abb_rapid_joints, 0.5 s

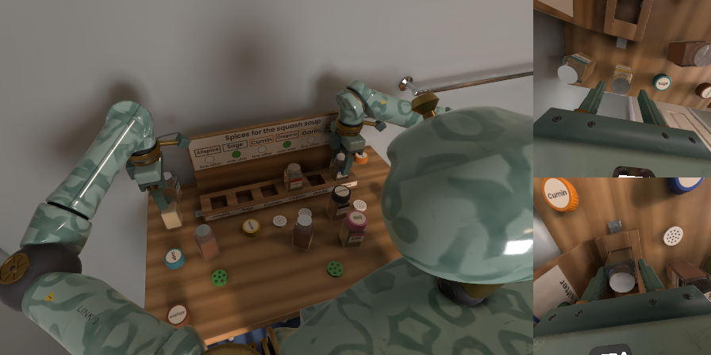R joints 103 30 -82 84 -132 120 -78, 585 -162 75, 0 1 -100, -100 0 0, 54. L joints 104 51 -75 85 138 -133 -8, 570 337 121, 0 0 -100, -100 2 0, 58. Torso joints 218. Base. Camera 60 209 609, 70 -19 -69, -28 -96 -2
T_ROB_R: MoveAbsJ [103.0,30.3,-82.0,83.5,-132.3,119.9,-77.6], vmax, fine, tool0;
T_ROB_R: g_MoveTo 54.5;
T_ROB_L: MoveAbsJ [103.8,51.3,-74.7,85.3,137.8,-133.2,-8.0], vmax, fine, tool0;
T_ROB_L: g_MoveTo 58.4;
Set_torso [218.4];
Set_base [0.0,0.0,0.0];

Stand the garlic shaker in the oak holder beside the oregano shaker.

T_ROB_R: MoveAbsJ [109.5,34.4,-82.4,89.0,-129.2,125.2,-80.5], vmax, fine, tool0;
T_ROB_R: g_MoveTo 50.5;
T_ROB_L: MoveAbsJ [96.3,51.7,-72.2,86.4,129.5,-126.7,-12.5], vmax, fine, tool0;
